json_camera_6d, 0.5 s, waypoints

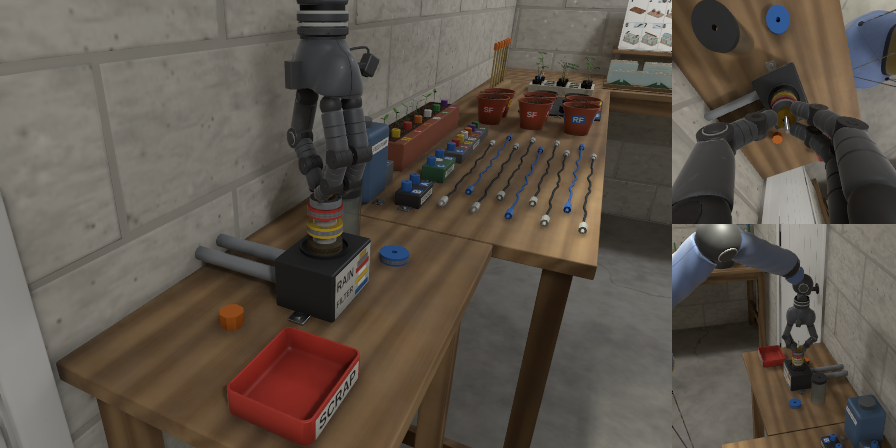R -15 -56 653, 0 92 40, 58 32 -74, 15, tips 0 -19 175, 15 18 177, -15 18 177. Camera 398, 2 -91 -42
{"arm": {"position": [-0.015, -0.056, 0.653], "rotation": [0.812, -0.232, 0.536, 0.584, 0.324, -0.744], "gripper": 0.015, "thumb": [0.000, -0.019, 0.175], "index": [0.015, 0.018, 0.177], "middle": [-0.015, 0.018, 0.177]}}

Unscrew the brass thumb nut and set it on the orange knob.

{"arm": {"position": [-0.016, -0.055, 0.650], "rotation": [-0.082, -0.427, 0.900, 0.997, -0.050, 0.067], "gripper": 0.000, "thumb": [0.000, 0.004, 0.164], "index": [0.015, 0.000, 0.170], "middle": [-0.015, 0.001, 0.170]}}
